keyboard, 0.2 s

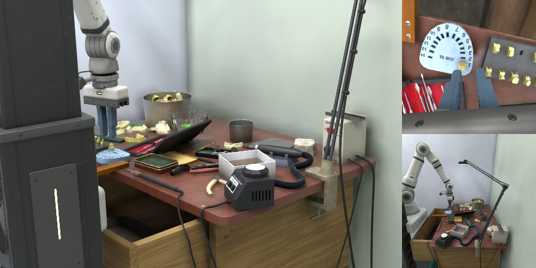R -246 405 1477, 0 100 0, -85 0 53, 18. Base. Camera 469, -1 27 96, 100 2 0

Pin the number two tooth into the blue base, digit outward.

> a7 r1 w9 q15 z2
